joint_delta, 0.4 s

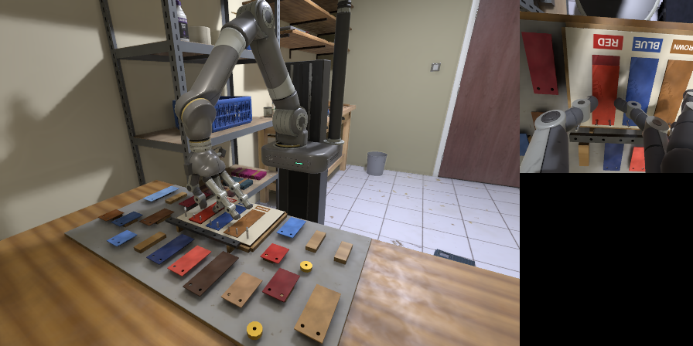R joints 16 23 13 113 -22 55 -104, 534 -41 60, -4 0 -100, -2 100 0, 27, tips 0 -27 176, 30 124 157, 0 24 178, -30 124 157. Torso joints 662. Base. Camera 1014 457 408, -79 -51 -35, -53 85 -3

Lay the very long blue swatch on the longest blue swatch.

R550476490493499528427507t500497501i500501500m500504501r500501500 B500500500
